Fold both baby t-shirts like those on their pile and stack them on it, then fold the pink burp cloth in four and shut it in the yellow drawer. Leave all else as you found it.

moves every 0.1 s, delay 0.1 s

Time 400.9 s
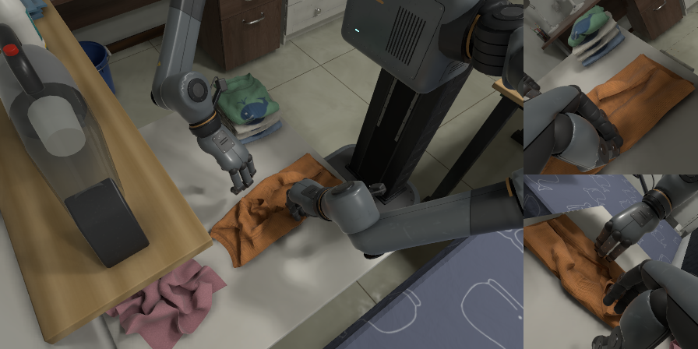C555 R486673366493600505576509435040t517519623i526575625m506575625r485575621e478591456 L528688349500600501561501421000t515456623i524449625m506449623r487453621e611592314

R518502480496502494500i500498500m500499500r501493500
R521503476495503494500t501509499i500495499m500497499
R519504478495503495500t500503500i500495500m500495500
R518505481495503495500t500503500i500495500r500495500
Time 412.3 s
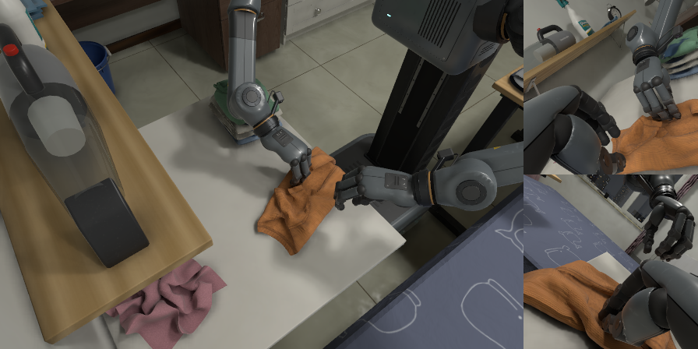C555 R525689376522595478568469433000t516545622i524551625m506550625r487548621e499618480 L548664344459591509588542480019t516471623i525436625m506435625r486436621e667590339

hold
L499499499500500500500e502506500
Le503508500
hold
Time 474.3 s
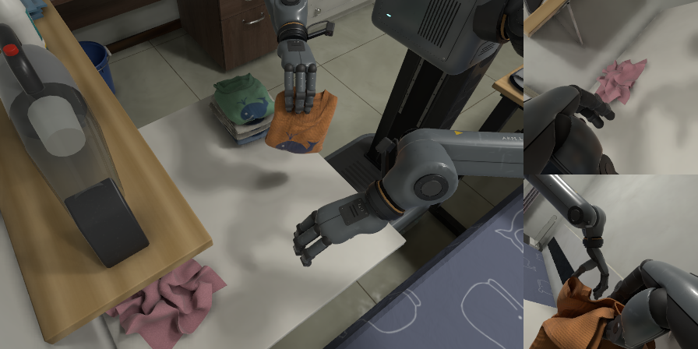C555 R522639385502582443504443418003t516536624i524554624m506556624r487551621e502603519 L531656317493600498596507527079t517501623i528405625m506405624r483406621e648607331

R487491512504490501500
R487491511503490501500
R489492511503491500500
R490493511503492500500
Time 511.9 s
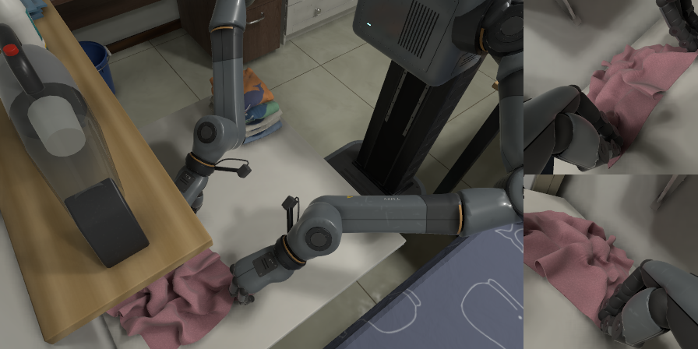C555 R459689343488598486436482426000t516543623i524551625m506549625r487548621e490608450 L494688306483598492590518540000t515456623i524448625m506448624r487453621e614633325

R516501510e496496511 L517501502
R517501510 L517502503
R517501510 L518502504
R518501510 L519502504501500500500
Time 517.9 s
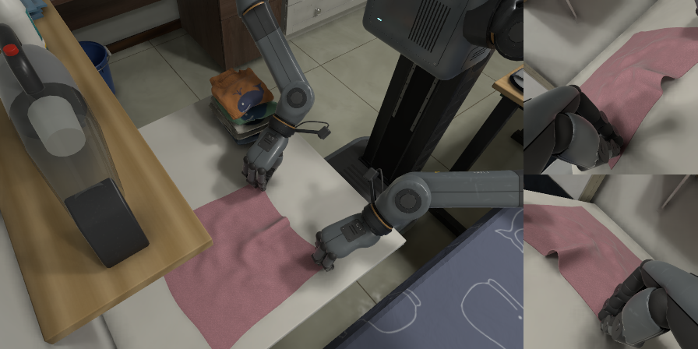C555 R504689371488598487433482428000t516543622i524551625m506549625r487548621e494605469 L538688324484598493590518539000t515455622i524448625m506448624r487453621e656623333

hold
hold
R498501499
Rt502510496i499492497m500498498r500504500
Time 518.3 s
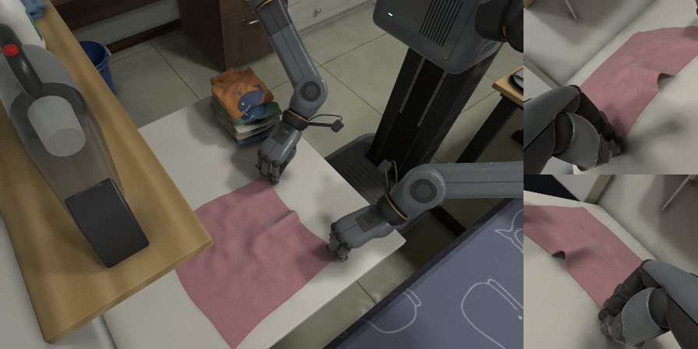C555 R510689374488598487433482428000t516543622i524551625m506549625r487548621e499605473 L543688327483598493590518539000t515456623i524448625m506448624r487453621e661624337

Rt501502499i500497499m500501499
Rt501500500i500498500m500501500
Ri500498499
hold
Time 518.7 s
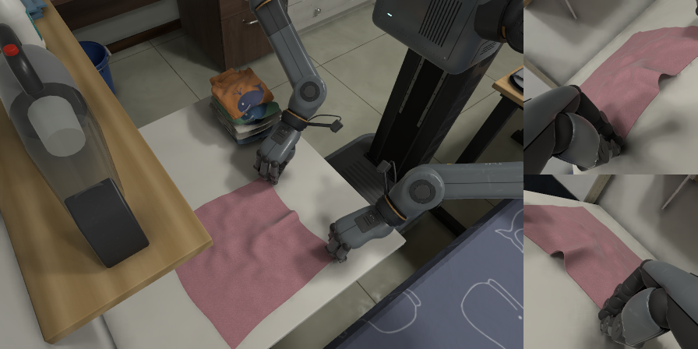C555 R509689374488598487433482428000t516542623i524552625m506551624r487551621e499605473 L543688327484598493590518539000t515456623i524448625m506448624r487453621e661624337

Rt500501499
Rt500500499i500498499
R500500500 L500500500
hold
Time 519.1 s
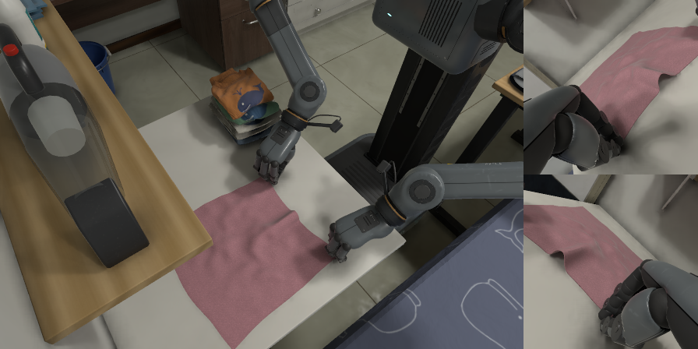C555 R509689374488598487433482428000t516542622i524552625m506551625r487552621e499605473 L543688327484598493590518539000t515456623i524448625m506448624r487453621e661623337

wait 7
Rt500502500
hold
hold
Rt501502500
hold
Ri500498499
hold
Rm500499499
hold
hold
hold
hold
hold
R500502500 L500502500
R501504501 L501503501
R503504502t501504499i500496499 L503503502
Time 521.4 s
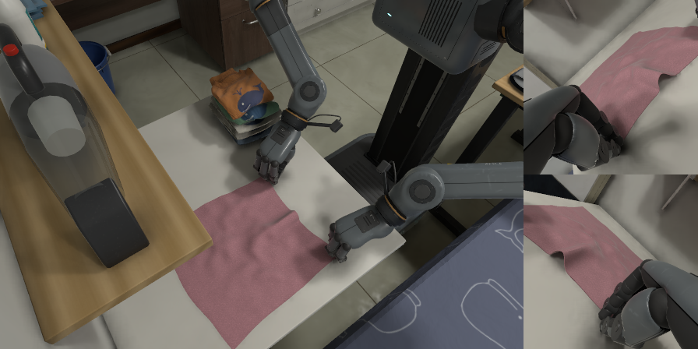C555 R509689374488598487433482428000t516541623i524552624m506550624r487552621e499605473 L543688327484598493590518539000t515456623i524448625m506448624r487453621e661624337

R504504504t501509497i499493498m500497499 L505503502
R505503506501500499500t502512495i499490496m500495498 L507503502501500498500
R507503508502501498500t502510495i499490496m500495498 L510503503
R509502510503501498500 L512503503501500497500
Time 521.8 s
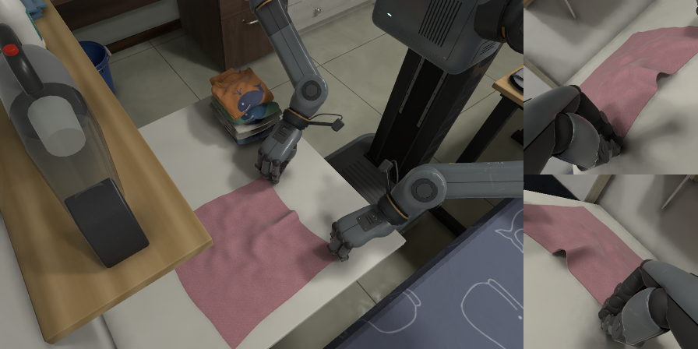C555 R511689375489598487433483428000t516545622i524553625m506551625r487552621e499605474 L544688328484598493590517539000t515455622i524448625m506448624r487453621e662623337

R510502512503501498500t502510496 L514503503502500497500
R511502513502501498500t502511496 L515503504502500497500
R511502513502502498500i499490496e499497501 L515503504501500496500
R511502512503502498500 L515503505501500496500
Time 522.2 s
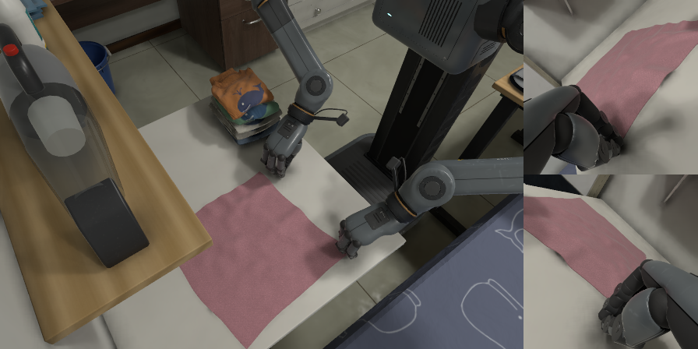C555 R515689380491599490432487428000t516544622i524552625m506550624r487552621e498605475 L550688330487599495591514539000t515455622i524448625m506448624r487453621e665618338

R512502511503501498500 L514503505502499497500
R512502511502501498500 L514503505502499497500
R512502511502501498500 L514503506501500497500
R512502511502501498500 L514503507501500497500
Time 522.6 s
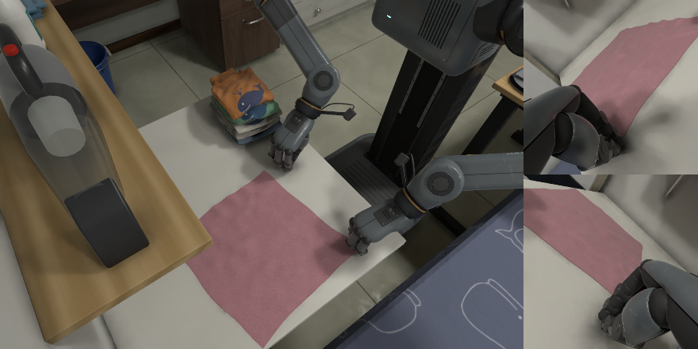C555 R519689385493600493430490430000t516544622i524552625m506550624r487552621e498604476 L555688331491600496591510540000t515455623i524448625m506448624r487453621e668614338

R513502510502501498500 L514503506501500497500
R512502510502501498500 L513503506
R513502510502501498500e500500500 L513503507501500498500
R512503510502501498500e500500500 L513503507502500497500
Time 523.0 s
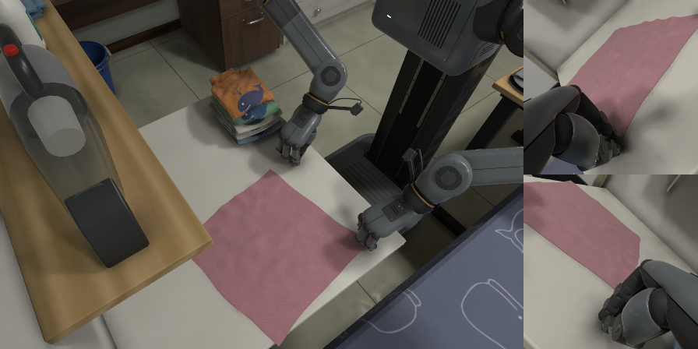C555 R525689389496600495429494430000t516543622i524552625m506550624r487552621e498604477 L561688334494600497591507540000t515455623i524448625m506448624r487453621e671610339

R511503509e500501500 L512503506
R507503506e500501500 L508503504
hold
hold
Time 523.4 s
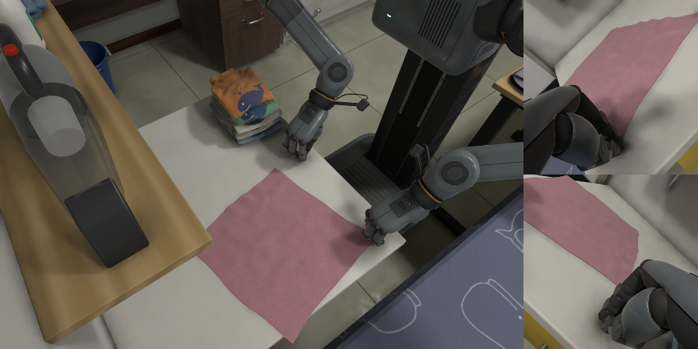C555 R529689392497600496428495431000t516543622i524552625m506550624r487552621e498604477 L565688337496600498592504540000t515455623i524448625m506448624r487453621e672605340

Rt502509497i499492497m500497498
Rt501500500i500497499m500500499
Rt501499500i500498499m500501500
Rt501502499i500497499m500499500
Rt502508497i499493497m500497499
Rt502514495i499490496m500495498
Rt502513496m500496498
hold
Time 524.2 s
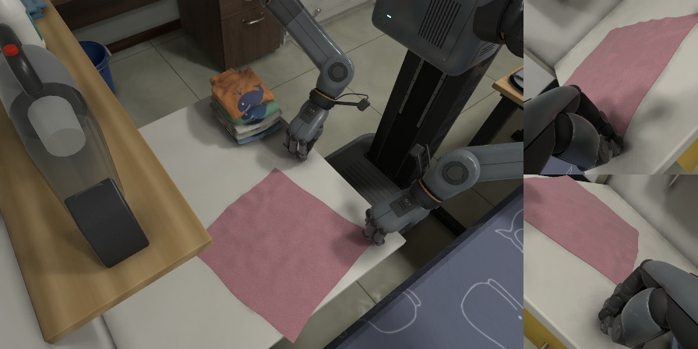C555 R529689392497600496428495431000t516543622i524552625m506550624r487552621e498604477 L565688337496600498592504540000t515456623i524448625m506448624r487453621e672605340

hold
R499495499
R498488498
R496484495501500500500
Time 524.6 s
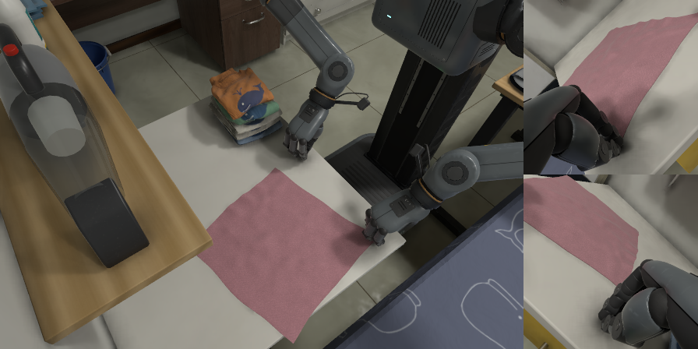C555 R528688392497600497428496431000t516544622i524552625m506550624r487552621e498604477 L565688337496600498592504540000t515456623i524448625m506448624r487453621e672605340

R494486493
R491491489
R487495486
R481498481500499500500e502495493
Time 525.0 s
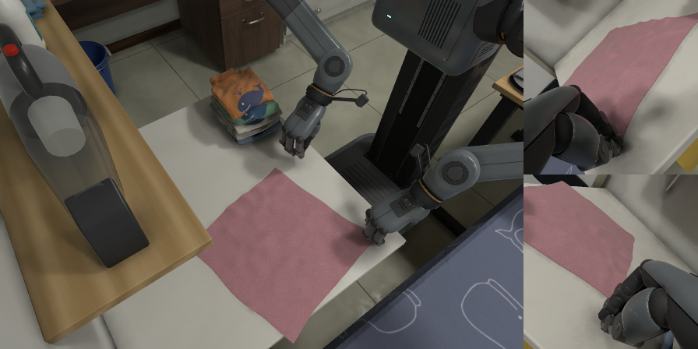C555 R526683389498600498428497431000t516544622i524552625m506550624r487552621e498600477 L565688337496600498592504540000t515456623i524448625m506448624r487453621e672605340

R477499477500497500500e501495494
R476500475500496500500t502509497i499492497m500497499e502498492
R476499476499497500500t501500500i500497499m500499500e502499492
R480500480499497500500t501499500i500498500m500500499e501499494
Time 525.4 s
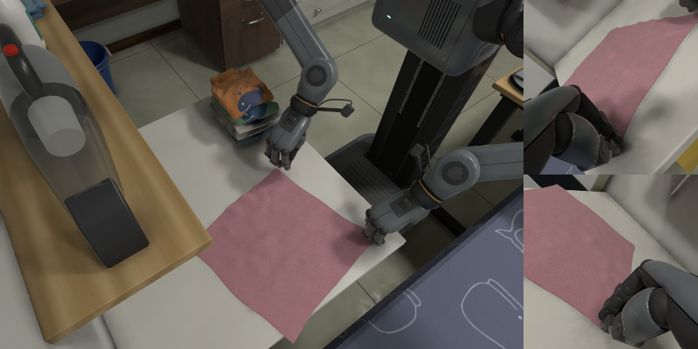C555 R516682379498600498431497428000t516543622i524552625m506551625r487552621e499599474 L565688337496600498592504540000t515456623i524448625m506448624r487453621e672605340

R486502486500497500500i500498499m500500499
R491507491500497500500
R494512494m500499500
R497517496499498500500
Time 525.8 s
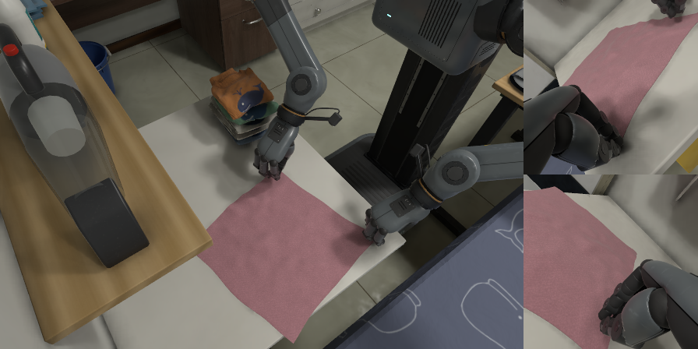C555 R510684373498600498434497425000t516542623i524552625m506551624r487552621e499599472 L565688337496600498592504540000t515456623i524448625m506448624r487453621e672605340

R498517498
R499511499500499500500
Rm500497500r500496500
Rt501507497i500495498m500497499
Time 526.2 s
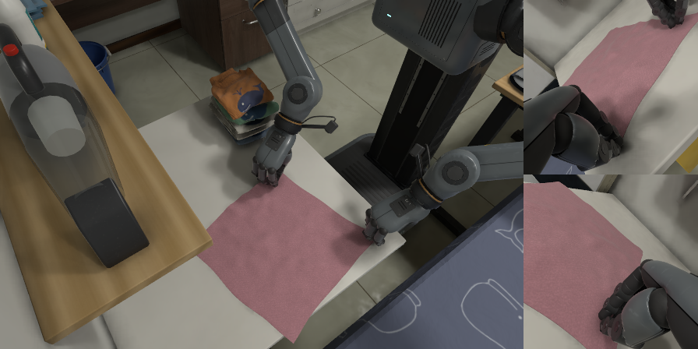C555 R509689372498600497435497424000t516541623i524552625m506550624r487552621e500603471 L565688337496600498592504540000t515456623i524448625m506448624r487453621e672605340

Rt502512495i499491497m500495498
Rt502513495i499491497
Rt502513496i499491497
R501505501
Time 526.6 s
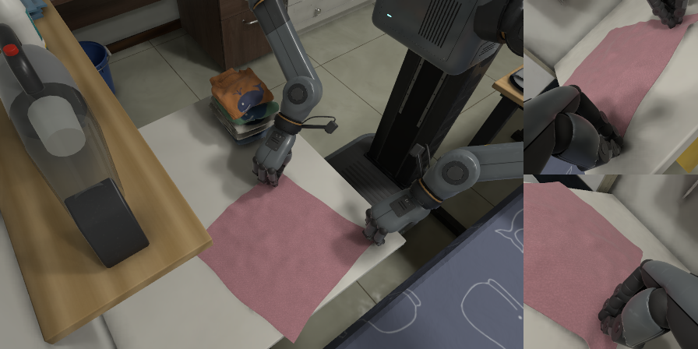C555 R509689372498600497435496424000t516543622i524551625m506548624r487548621e500603471 L565688337496600498592504540000t515456623i524449625m506448624r487453621e672605340

R500506501i499491496
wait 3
R502506504501501500500
R504506506501502500500
R505506509501503500500
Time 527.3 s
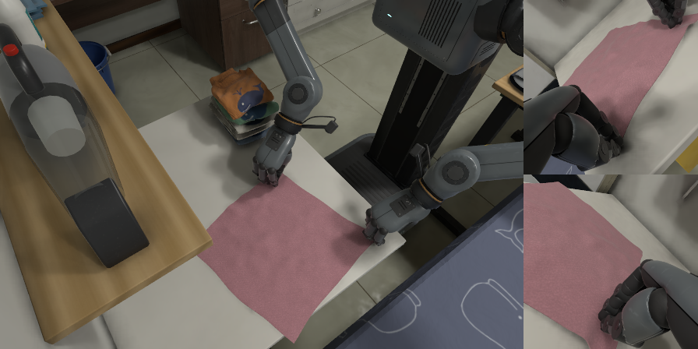C555 R509689372498600497435496424000t516543622i524551625m506548624r487548621e500604471 L565688337496600498592504540000t515456623i524449625m506448624r487453621e672605340

R506506510500503499500e499500503
R507506511501503499500
R507506512501504499500
R508506512501504499500
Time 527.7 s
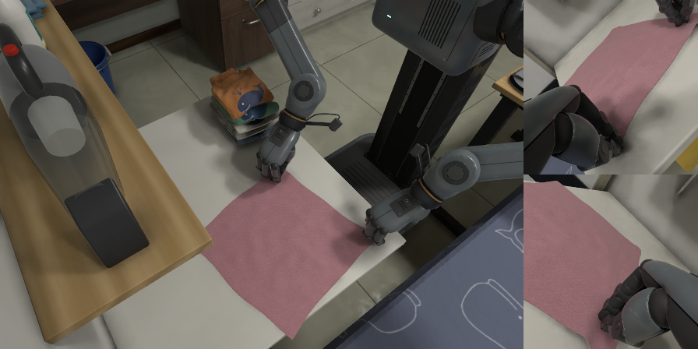C555 R511689375497600497432496427000t516544622i524551625m506549624r487548621e499603472 L565688337496600498592504540000t515456623i524449625m506448624r487453621e672605340

R508506512501504499500
R509506512501504499500
R509506512501504500500
R509506512501504500500
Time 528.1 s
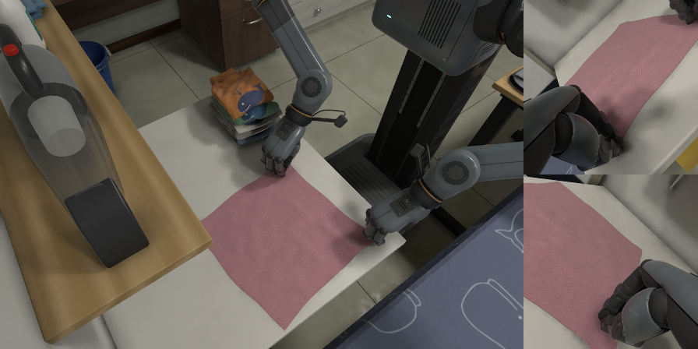C555 R514689380497600497428496431000t516544622i524552625m506549624r487548621e499604474 L565688337496600498592504540000t515456623i524449625m506448624r487453621e672605340

R509506511501504499500
R508506511501503499500
R508506510501503499500
R507506509502503499500
